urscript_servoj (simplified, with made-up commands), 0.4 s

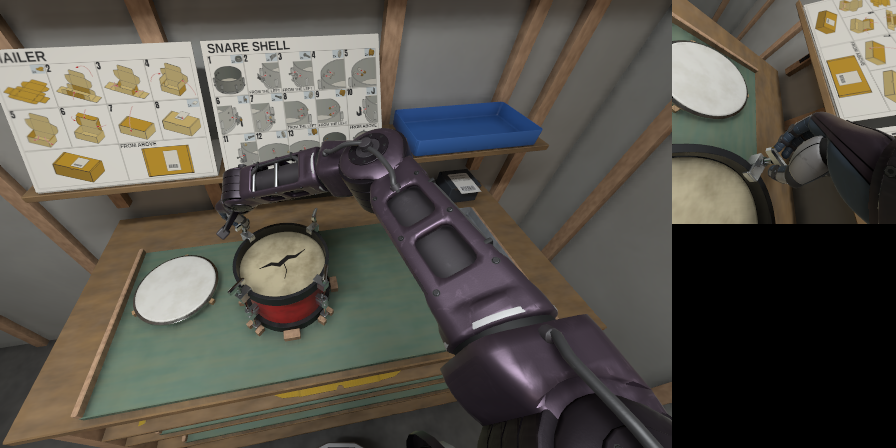R joints 93 11 -118 67 67 -39 36, 648 8 223, 16 -22 -96, 81 59 0, 17, tips 13 24 105, 20 54 105, 5 54 106, -9 34 55, -18 33 49. Torso joints 833. Base. Head -22 46. Camera 127 -32 706, 64 -26 -72, -37 -93 0
servoj([1.6277, 0.1858, -2.0647, 1.1737, 1.1666, -0.6727, 0.6225])
rq_move(202)
set_thumb([0.013, 0.024, 0.105])
set_index([0.020, 0.054, 0.105])
set_middle([0.005, 0.054, 0.106])
set_ring([-0.009, 0.034, 0.055])
set_little([-0.018, 0.033, 0.049])
set_torso([0.833])
set_base([0.000, 0.000, 0.0000])
set_head([-0.3839, 0.8011])

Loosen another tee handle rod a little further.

servoj([1.6284, 0.1869, -2.0645, 1.1748, 1.1672, -0.6713, 0.6218])
rq_move(238)
set_thumb([0.013, 0.030, 0.105])
set_index([0.020, 0.049, 0.105])
set_middle([0.005, 0.048, 0.106])
set_little([-0.017, 0.033, 0.050])
set_base([0.000, 0.000, -0.0003])
set_head([-0.3816, 0.8004])
